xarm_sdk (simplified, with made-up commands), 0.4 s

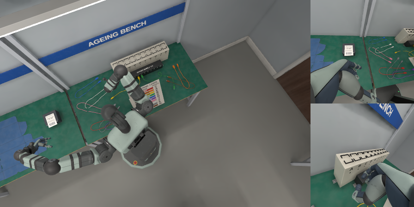R 482 -286 1037, 44 1 -90, 2 -100 0, 10, tips 14 23 90, 14 55 91, 6 36 62, -9 34 55. L 450 420 1145, -54 -60 -59, -81 18 55, 60, tips 12 11 103, 13 -88 104, 5 -37 62, -8 -34 55. Base. Camera -201 50 2523, 17 -24 -95, -77 -63 2
right.set_servo_cartesian([481.5, -286.0, 1036.9, 179.9, -26.2, 1.4])
right.set_gripper_position(104)
right.move_thumb(14.3, 23.2, 90.3)
right.move_index(14.5, 55.3, 91.4)
right.move_middle(5.7, 36.1, 62.0)
right.move_ring(-8.8, 33.6, 55.4)
left.set_servo_cartesian([449.8, 420.2, 1145.3, 137.0, -35.8, -73.9])
left.set_gripper_position(637)
left.move_thumb(12.3, 10.7, 103.0)
left.move_index(12.9, -87.8, 104.3)
left.move_middle(4.9, -36.9, 62.2)
left.move_ring(-8.0, -33.6, 55.3)
base.move(0.0, 0.0, 0.0)

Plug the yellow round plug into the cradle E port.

right.set_servo_cartesian([522.5, -224.0, 1032.3, 179.8, -26.1, 7.1])
right.set_gripper_position(107)
right.move_thumb(14.3, 23.4, 90.3)
right.move_index(14.3, 55.2, 91.4)
right.move_middle(5.7, 36.1, 62.1)
right.move_ring(-8.8, 34.2, 54.6)
left.set_servo_cartesian([449.9, 420.5, 1145.2, 136.9, -35.9, -73.9])
left.set_gripper_position(634)
left.move_thumb(12.4, 10.0, 103.3)
left.move_index(12.4, -89.1, 103.8)
left.move_middle(4.9, -36.9, 62.0)
left.move_ring(-8.0, -33.6, 55.2)
